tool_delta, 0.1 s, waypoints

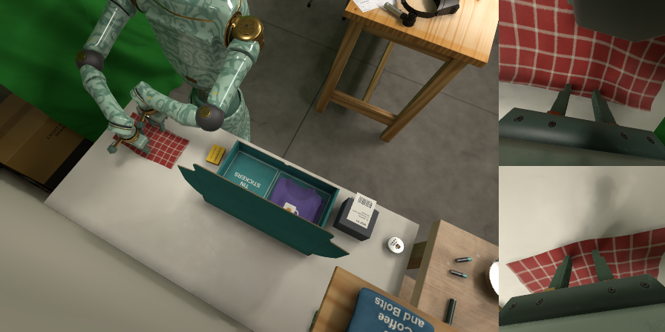R -420 1064 530, 2 100 5, -88 -1 48, 39. L -370 1063 635, -3 100 -4, -88 0 47, 39. Base. Camera 1864, 2 92 39, 100 -2 0

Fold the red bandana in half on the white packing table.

R501500502500500499500 L500500502500500500500 B500500500
